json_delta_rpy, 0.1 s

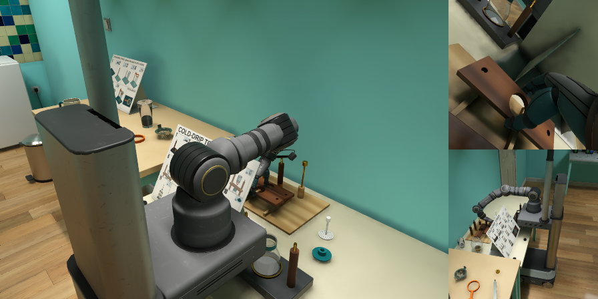R 444 172 71, 0 0 -100, -100 -2 0, 52, tips 13 5 105, 17 70 105, 3 70 105. Base. Camera -293 -477 708, 60 67 -44, 75 -67 -1

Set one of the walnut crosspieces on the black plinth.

{"arm": {"position": {"x": -4.9, "y": -15.7, "z": 16.0}, "grip": 0.46}}
